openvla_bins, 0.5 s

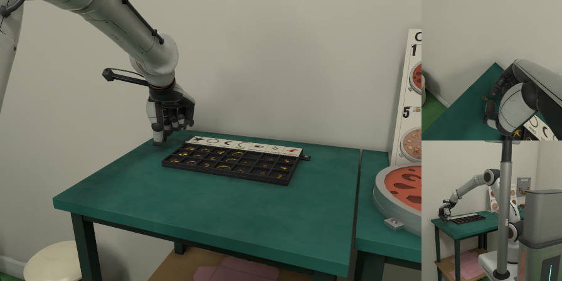R -129 9 986, -4 93 36, 17 -35 92, 1, tips 24 50 155, 26 83 157, 9 62 105, -14 57 94, -30 56 85. Base. Camera 1198, -2 -94 -34

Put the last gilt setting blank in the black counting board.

120 137 135 127 124 126 2 128 128 128 128 128 128 128 128 128 128 128 128 128 128 128 128 128 128
